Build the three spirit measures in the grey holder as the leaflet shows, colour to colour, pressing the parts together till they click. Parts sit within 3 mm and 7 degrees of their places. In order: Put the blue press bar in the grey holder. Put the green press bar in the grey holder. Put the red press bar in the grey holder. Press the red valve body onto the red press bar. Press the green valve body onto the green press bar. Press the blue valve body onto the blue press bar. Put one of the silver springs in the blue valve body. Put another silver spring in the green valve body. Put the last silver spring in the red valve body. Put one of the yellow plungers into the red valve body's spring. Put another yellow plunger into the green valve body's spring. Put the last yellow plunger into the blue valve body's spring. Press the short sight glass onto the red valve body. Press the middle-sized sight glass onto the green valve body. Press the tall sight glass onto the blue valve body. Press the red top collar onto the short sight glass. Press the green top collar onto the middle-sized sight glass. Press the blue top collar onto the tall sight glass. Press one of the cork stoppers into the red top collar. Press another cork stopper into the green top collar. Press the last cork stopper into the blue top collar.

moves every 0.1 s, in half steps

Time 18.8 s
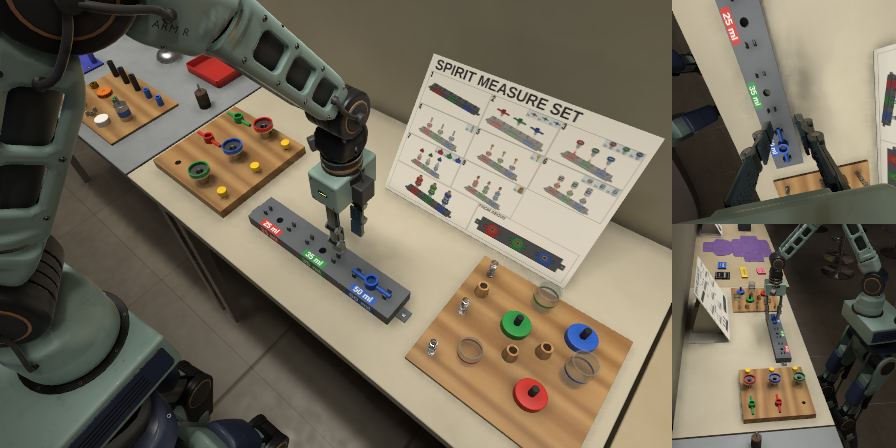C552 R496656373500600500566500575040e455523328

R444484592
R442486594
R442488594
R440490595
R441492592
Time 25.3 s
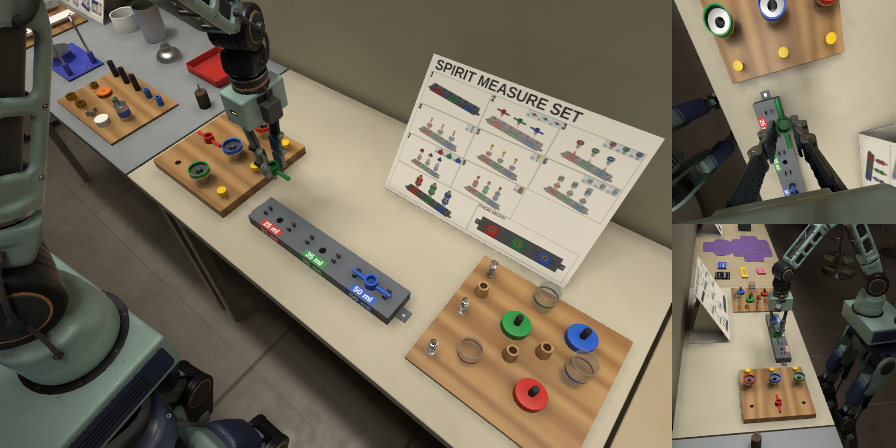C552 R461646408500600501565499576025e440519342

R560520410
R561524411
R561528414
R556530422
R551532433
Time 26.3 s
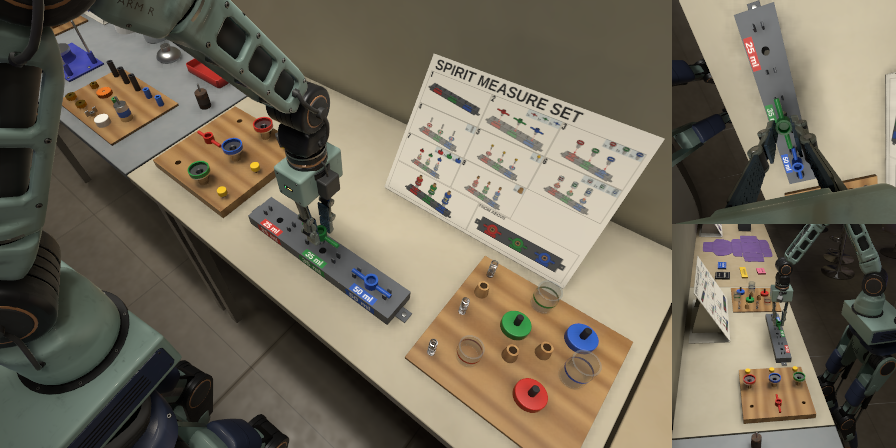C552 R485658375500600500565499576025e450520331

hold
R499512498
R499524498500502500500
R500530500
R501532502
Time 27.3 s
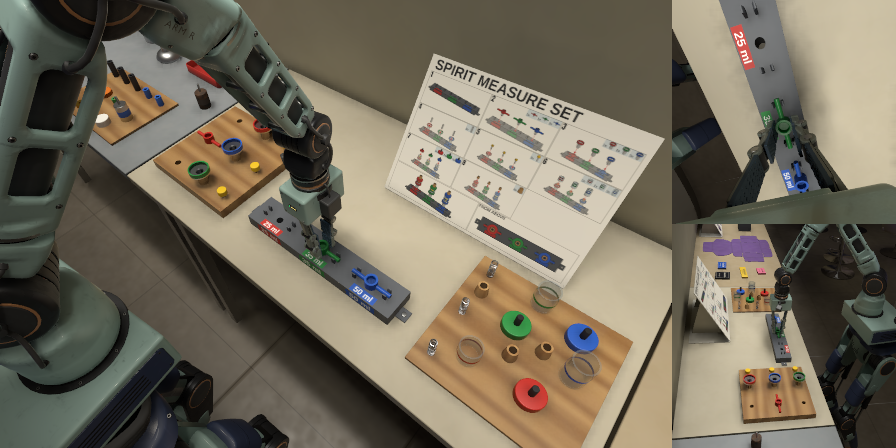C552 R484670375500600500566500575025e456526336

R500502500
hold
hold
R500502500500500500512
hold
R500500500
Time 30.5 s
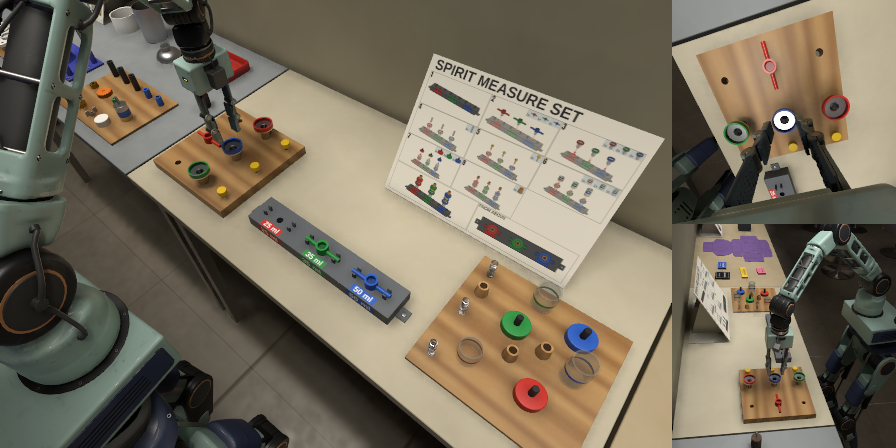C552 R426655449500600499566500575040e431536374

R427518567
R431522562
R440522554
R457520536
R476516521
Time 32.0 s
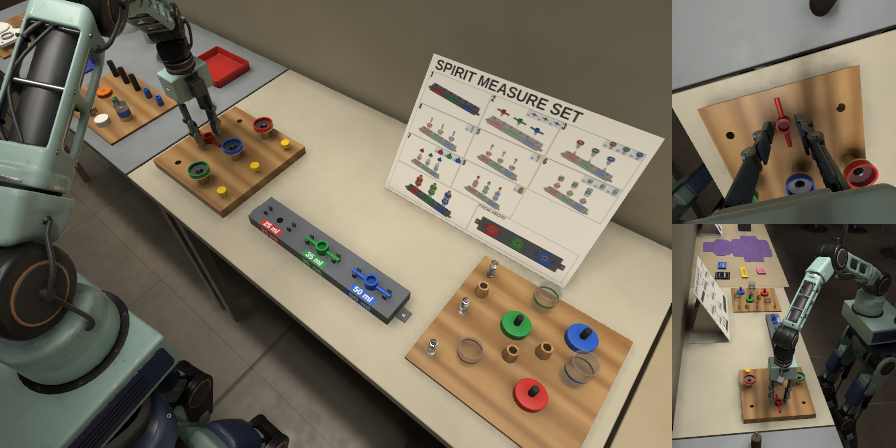C552 R409670463500600500565500576040e421553389

R500508500
hold
hold
R500500500500500500460
hold
hold
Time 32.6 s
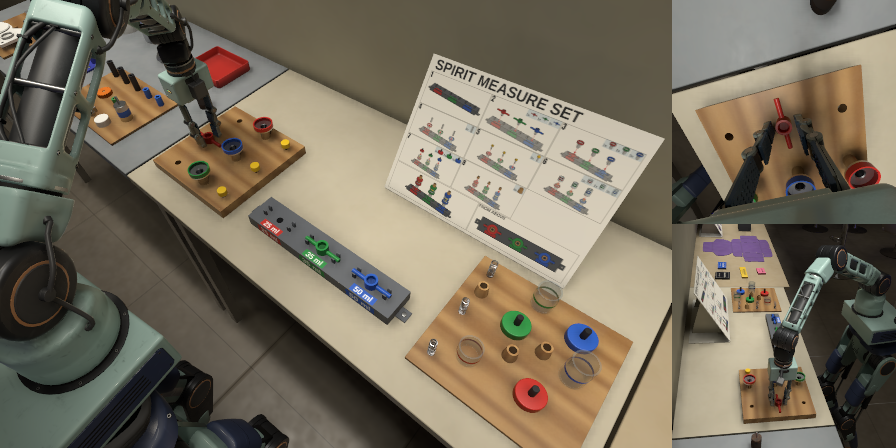C552 R409671463500600500565500576033e421554390

hold
hold
hold
hold
hold
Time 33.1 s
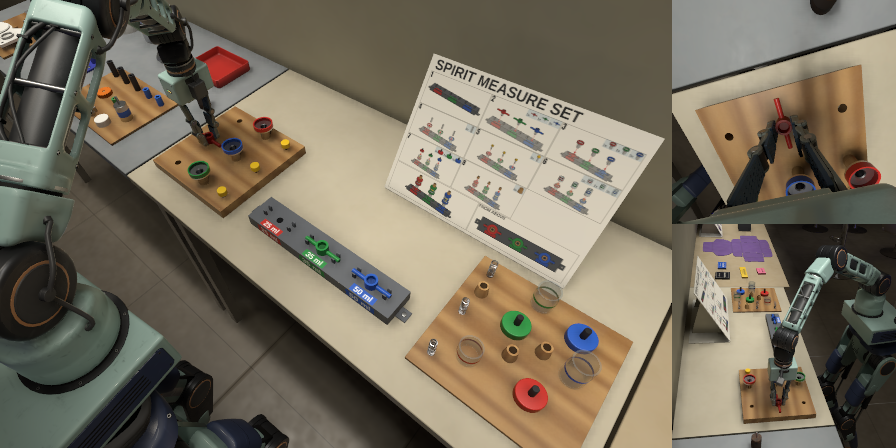C552 R409671463500600500565500576025e421554390

R500488500
R500474500
R500464500
R501458497
R507442488
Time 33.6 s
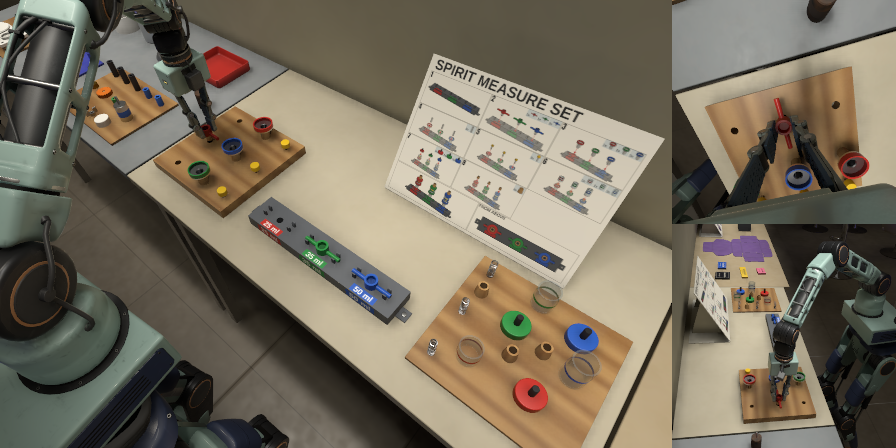C552 R409664463500600500565500576025e421550387

R520432475
R538434453
R553446431
R560464420
R564476415
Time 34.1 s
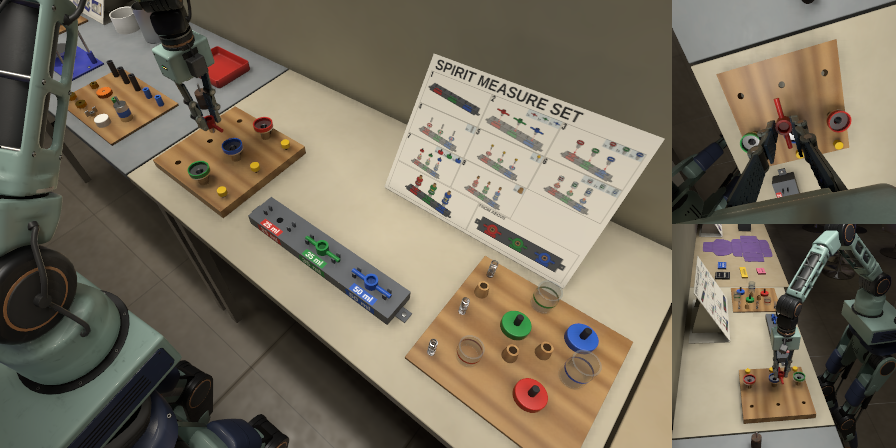C552 R418650451500600501565499576025e427533373

R565488414
R567496413
R564502412
R564506412
R564510415
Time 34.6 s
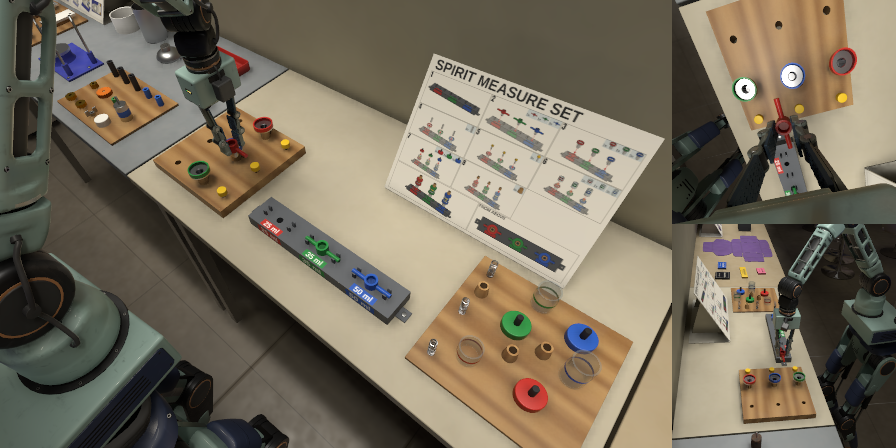C552 R436648428500600501565499576025e433522356

R565516416
R564520415
R564524415
R559528423
R554530429
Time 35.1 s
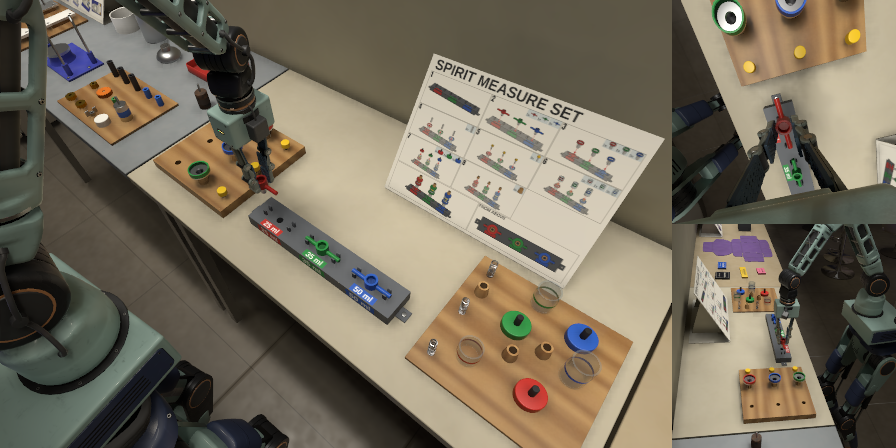C552 R455654403500600501565500576025e438519345

R538526449
R520520472
R509512489
hold
hold
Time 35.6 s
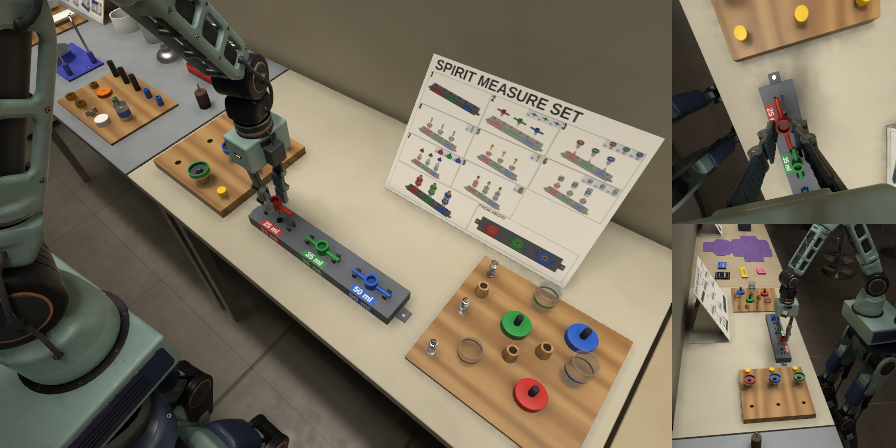C552 R461658395500600500565500576025e441520343

hold
R500510500
R498522501500502500500
R498532501
R500534500
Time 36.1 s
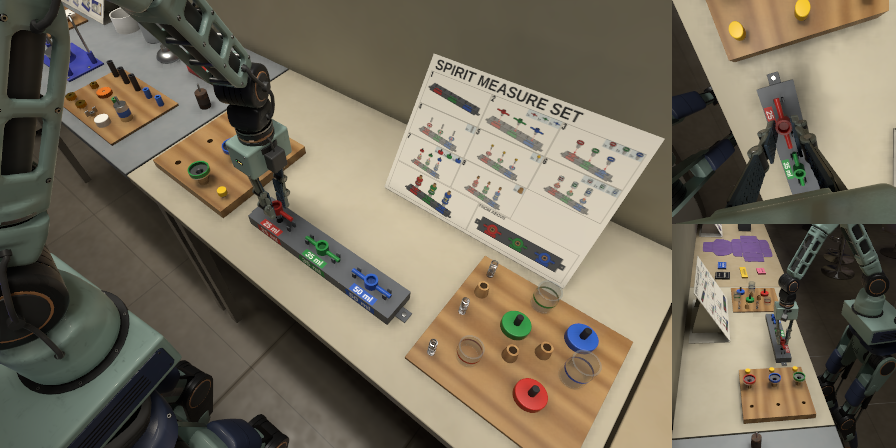C552 R461663395500600500566500575025e443522346

R502534499
R500534500
R500526500
R500516500
R500506500
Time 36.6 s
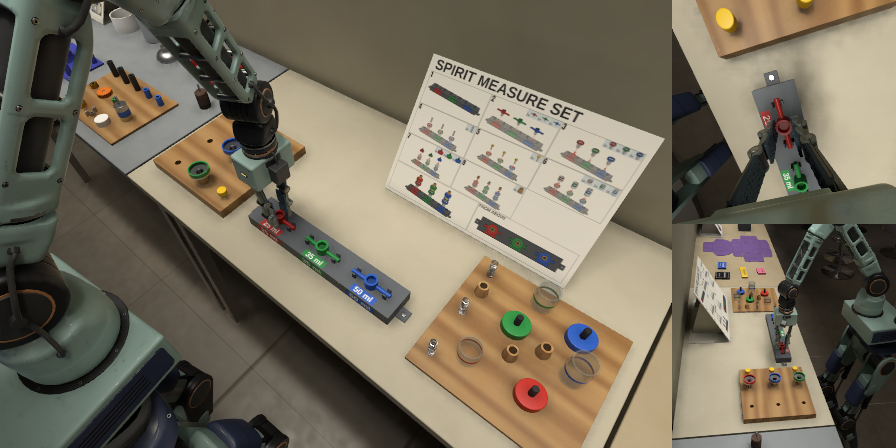C552 R461670395500600500566500575025e446525351

hold
hold
R500500500500500500512
hold
hold
hold
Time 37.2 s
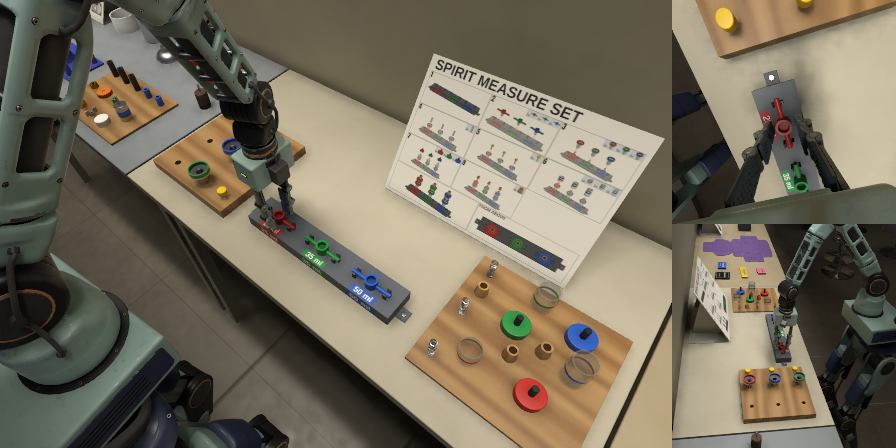C552 R461670395500600500566500575037e446525351

hold
hold
R500492500
R500482500
R500474500
R499470503500502500525
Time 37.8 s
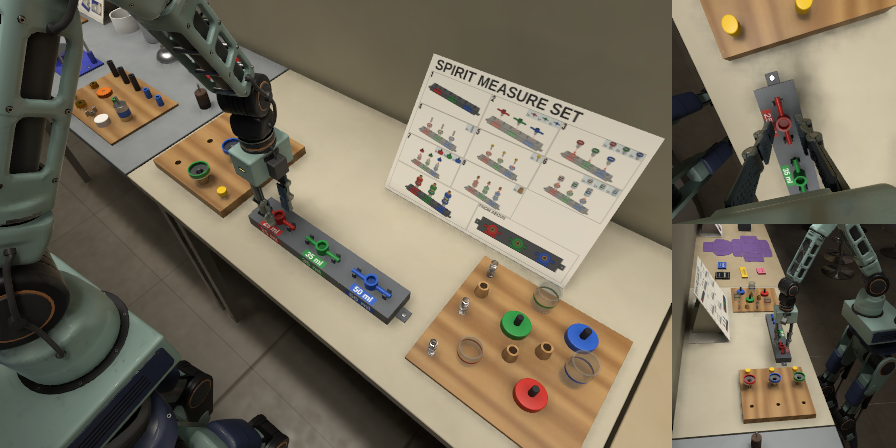C552 R461667395500600500566500575037e445524349

R496468515500514500500
R493468533500526500500
R490474547498532501500
R489484553498536501500
R489488555500538500500
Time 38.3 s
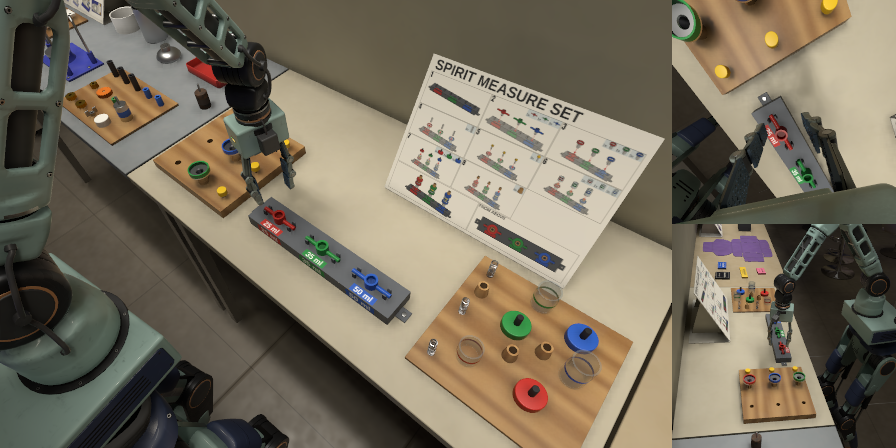C552 R459659406500600499584500555062e440522351

R488490558502536499500
R488492558502534499500
R487494557500534500500
R488492558500536500500
R487492557502536499500
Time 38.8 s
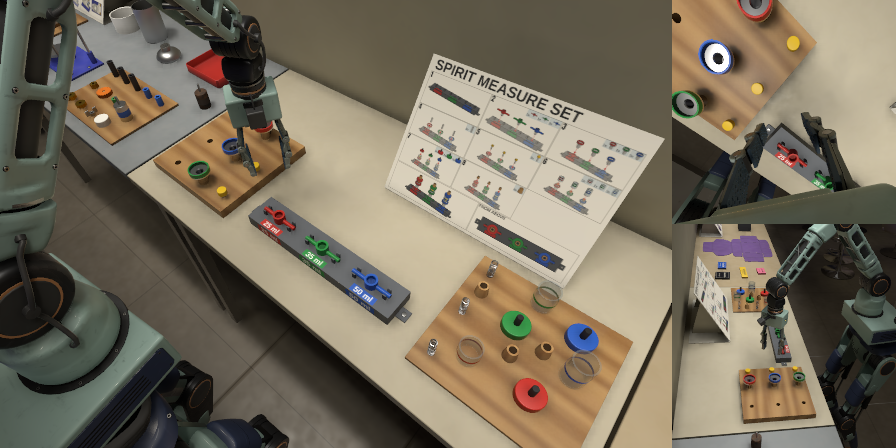C552 R455657422500600499597500523062e437526360

R487494557502536499500
R487494557502534499500
R490494557500534500500
R488496558501536502500
R488496558503536501500
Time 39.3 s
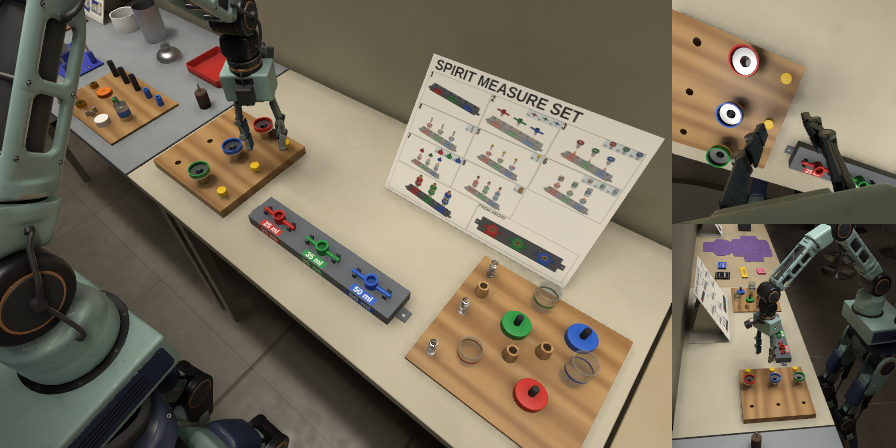C552 R452656436500600499600500493062e433532369

R487496557502534499500
R487494557502536499500
R488496558502536499500
R490496557502534499500
R486498559500534500500
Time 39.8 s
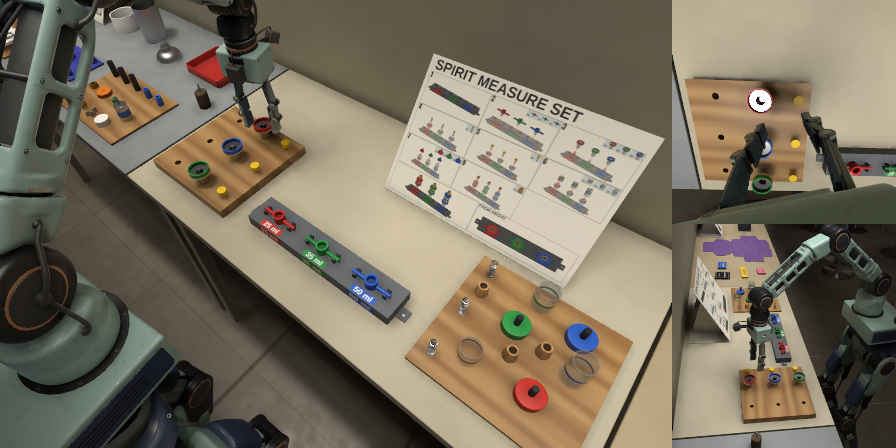C552 R448654453500600499590500457062e428540378

R488498558500536500500
R487500557502534499500
R488504544502528499500
R492508532502522499500
R498506516
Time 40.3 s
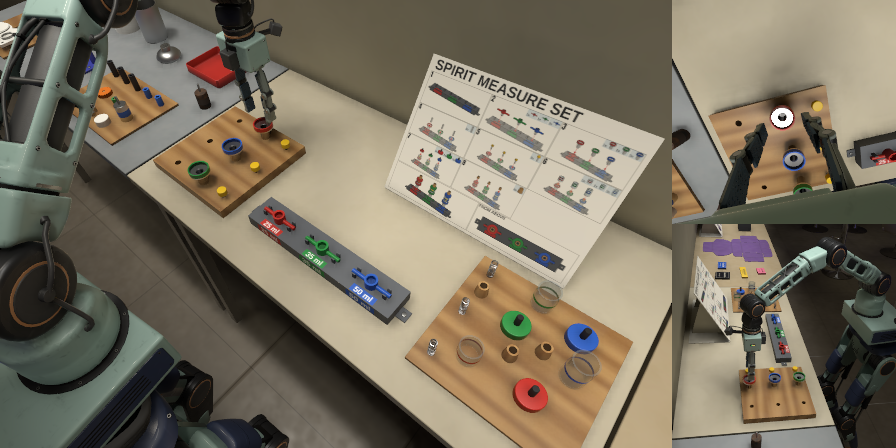C552 R446655465500600499576499435062e425550387

R501502504503502501500
R500500500
hold
R500502500500500500500
R497512499
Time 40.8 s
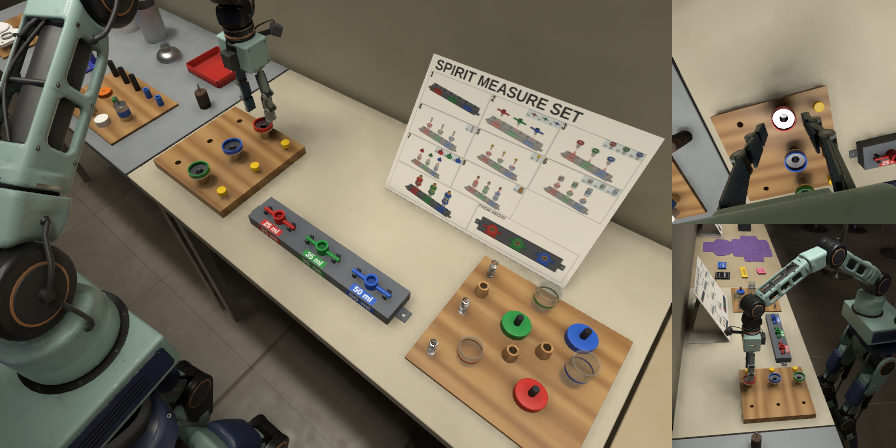C552 R446656465500600500575500434062e425551387

R497524499
R497532499
R499536498
R500528500
R500516500
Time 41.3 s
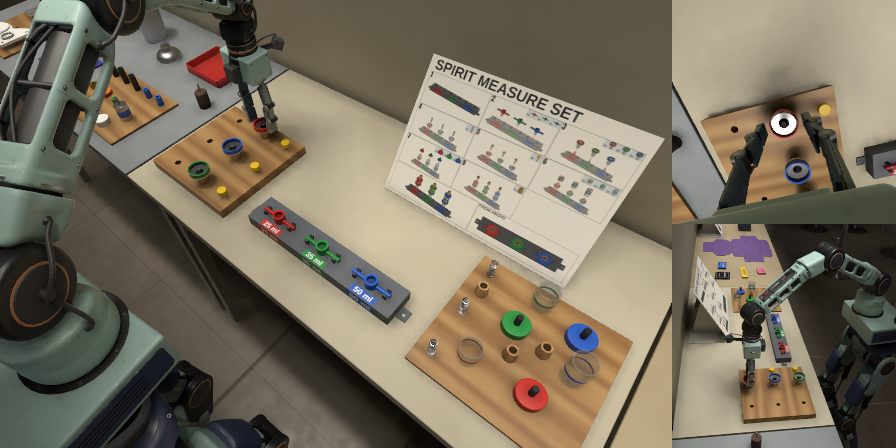C552 R445663465500600500575500434062e425554389

R500506500
hold
hold
R500500500500500500460
R500500500500500500460
R500500500500500500460
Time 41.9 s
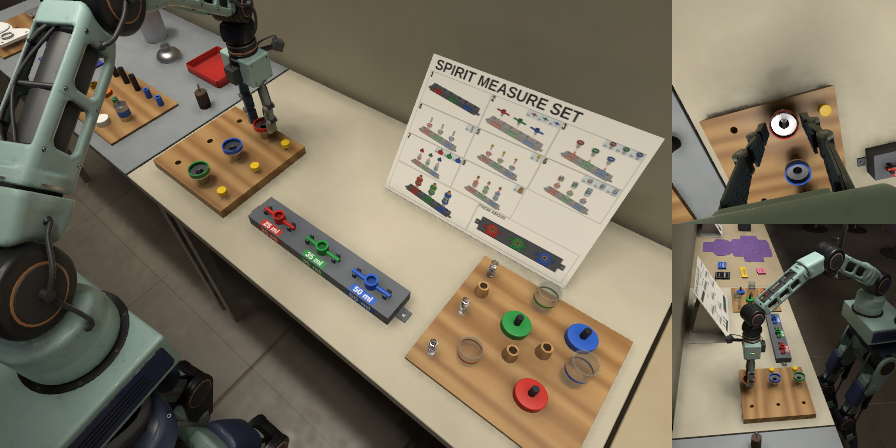C552 R445664465500600500575500434052e425554389

R500500500500500500460
R500500500500500500490
R500500500500500500490
R500500500500500500490
hold
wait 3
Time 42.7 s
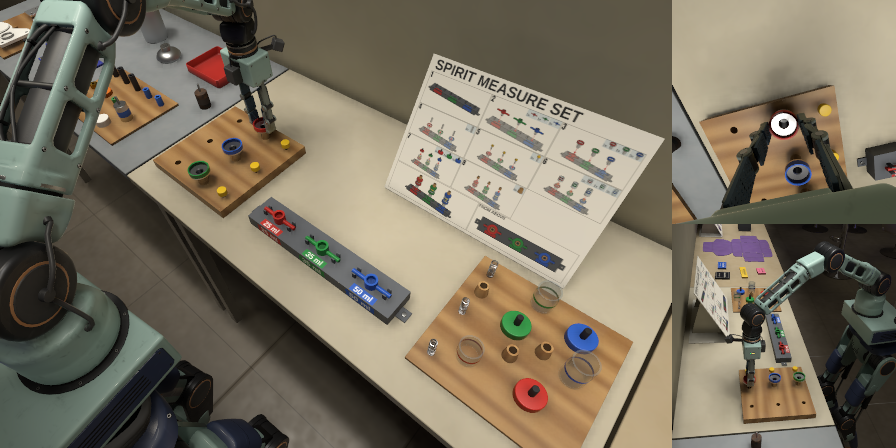C552 R445664465500600500575500434048e425554389

R500492500
R500484500
R500476500
R501470497
R503460483
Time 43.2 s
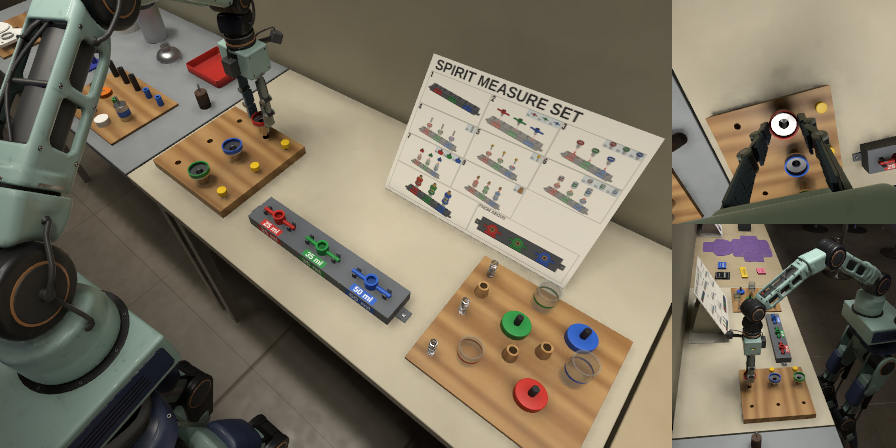C552 R445659465500600500575500434048e425552388

R507454464
R514450441
R518452419
R520458407
R521466402
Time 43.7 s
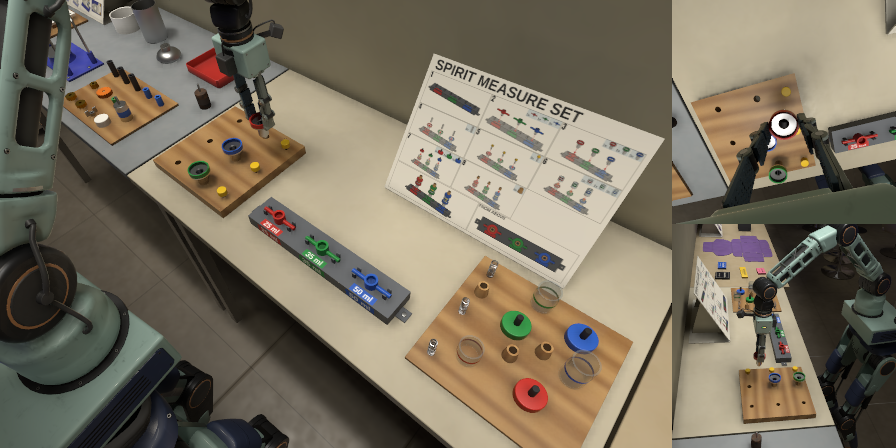C552 R449647447500600501576500435048e425534374

R521476402
R522482399
R522488399
R524494398
R524500398
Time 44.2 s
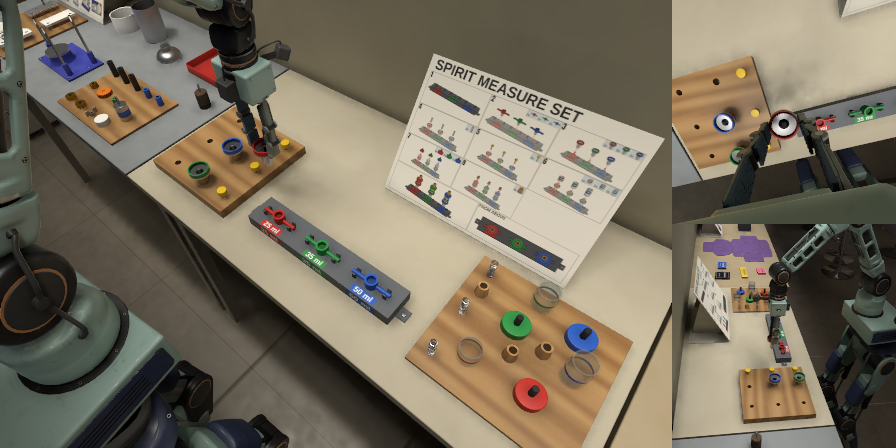C552 R455642420501600501576500435048e425520356

R523506401
R520514407
R518520419
R513520443498500501500
R506518470
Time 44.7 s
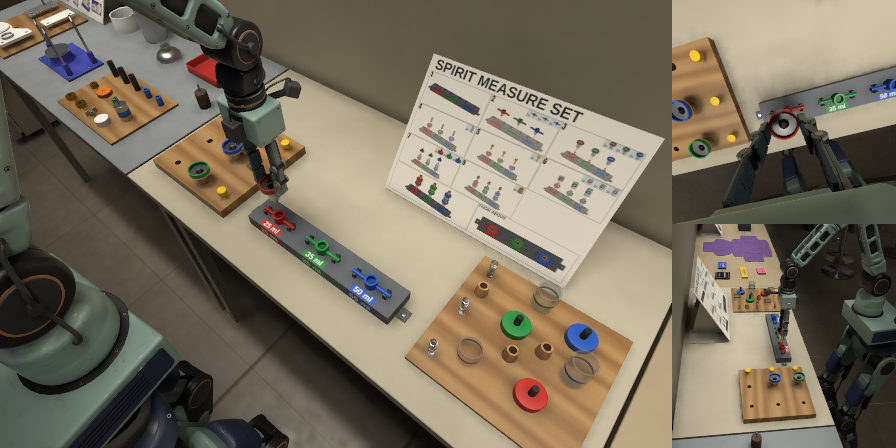C552 R461647396500600500576500435048e426514345

R502510489
R501504497
hold
R500500500
hold
R499502498
R498508497
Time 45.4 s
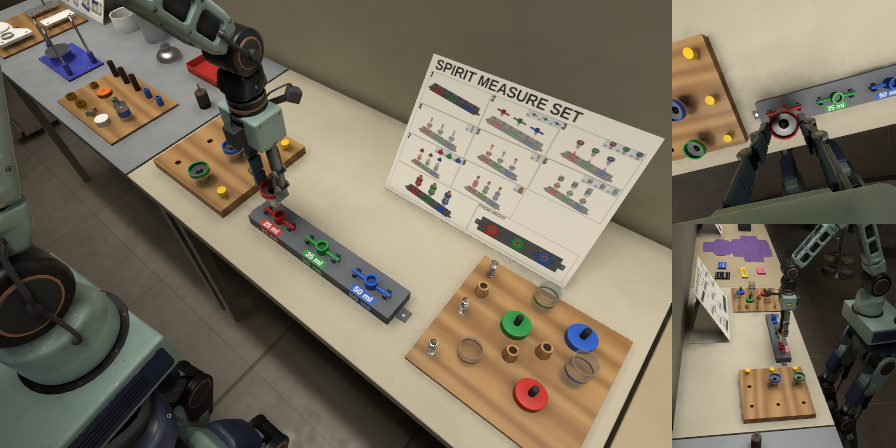C552 R461648396500600500576500435048e426515345

R498522497
R499534498
R500538500
R500536500
R500538500
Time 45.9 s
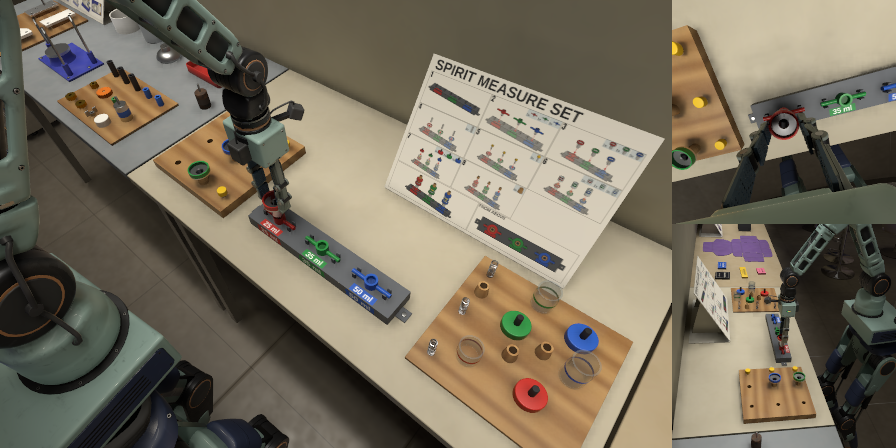C552 R461656395500600500576500435048e429518350

R500540500
R499530498
hold
hold
R499520498
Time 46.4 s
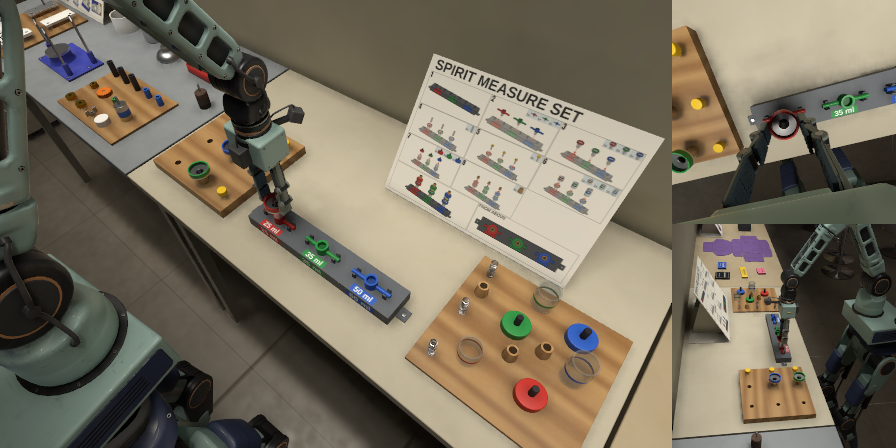C552 R461658395501600501576500435048e430519351

R499512498
R499502498
R498494497
R499492498
hold
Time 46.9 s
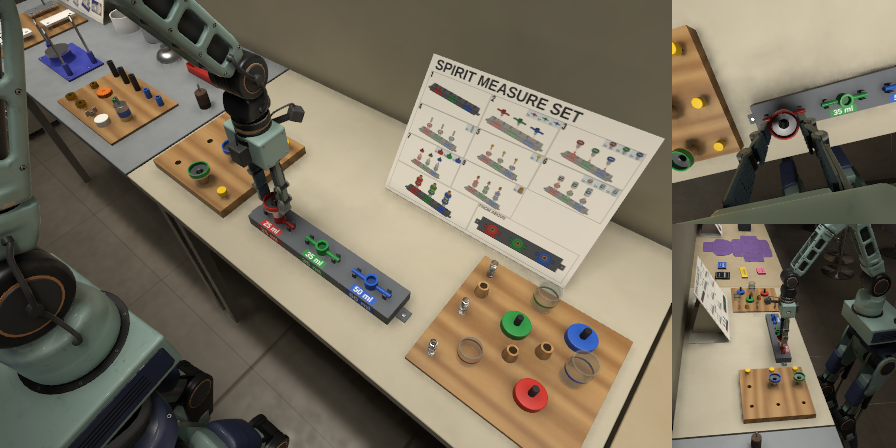C552 R461657395500600500576500435048e430518350

hold
hold
R500502500
R500506500
hold
hold
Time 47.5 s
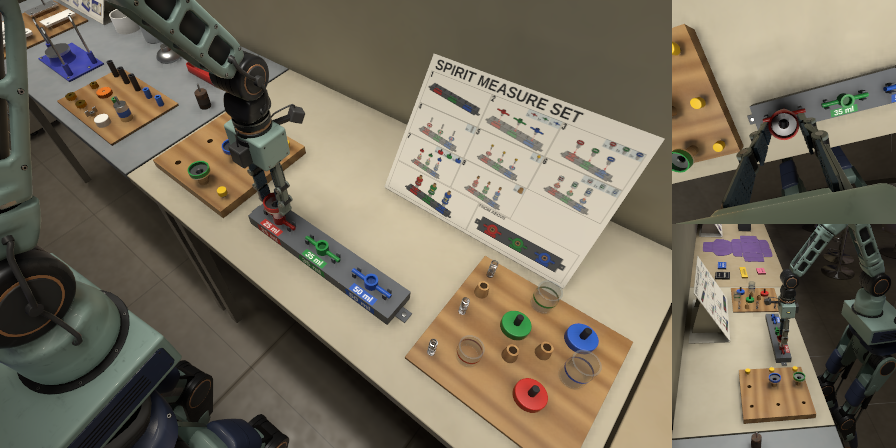C552 R461658395500600500576500435048e430518351

hold
R500500500500500500512
hold
hold
hold
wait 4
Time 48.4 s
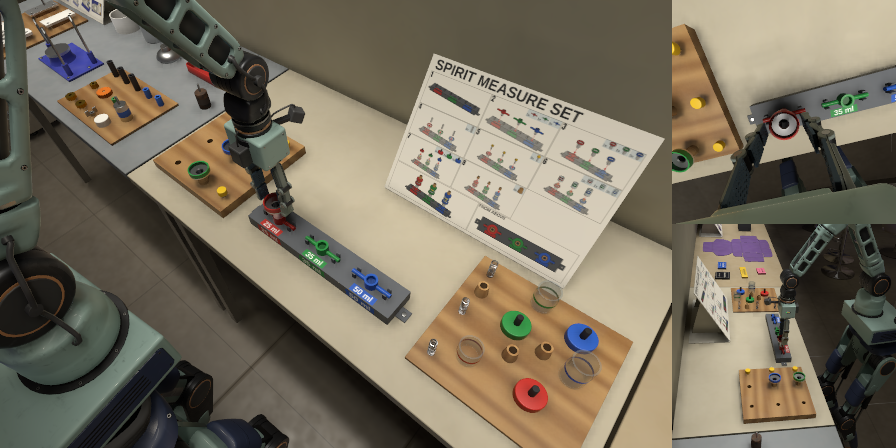C552 R461658395500600500576500435060e430518351

R500492500
R499484498
R500480500
R497478502500500500503
R487474509
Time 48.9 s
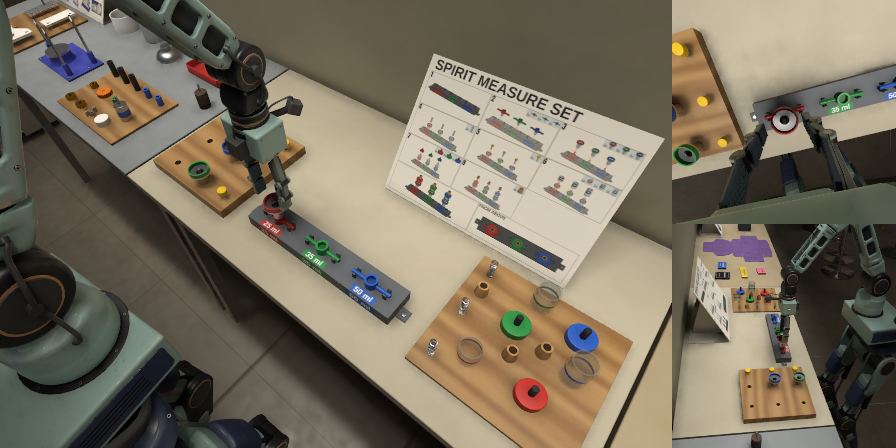C552 R460653395500600500576500435063e428517348

R472474519
R448482534
R429492549
R423500554
R418504554
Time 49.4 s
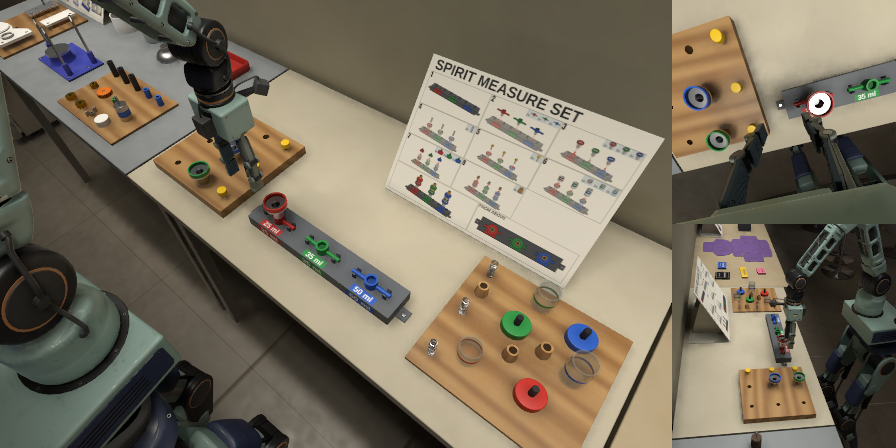C552 R446650405500600500576500435063e421516350

R417506555
R417508555
R416508558
R418510554
R423512551
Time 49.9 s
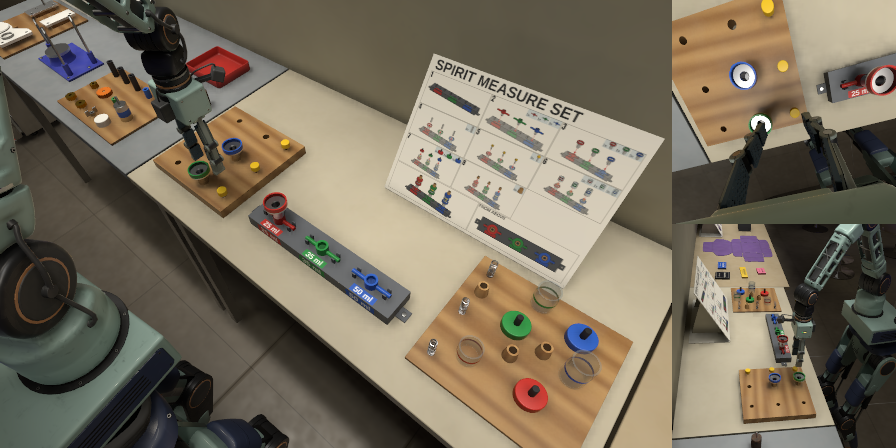C552 R423652420500600500576499435063e413519359

R433514544
R456514531
R476512518
R490508507
hold
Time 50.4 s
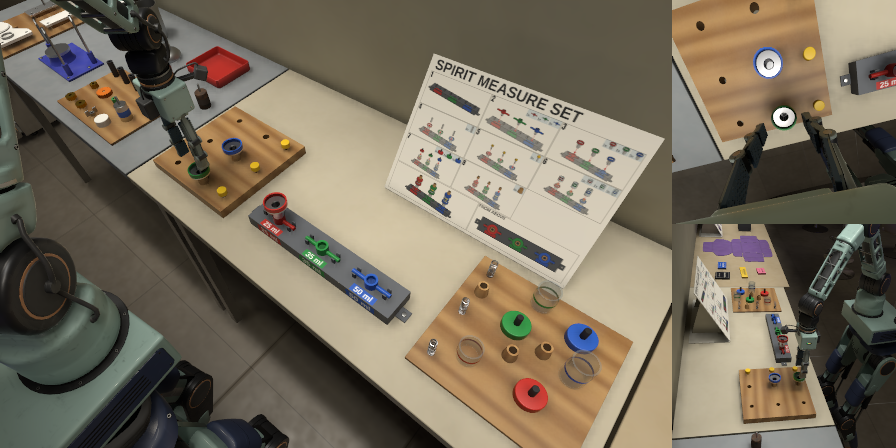C552 R412655427500600500576500435063e409523365

hold
hold
hold
R500512500
R501524502
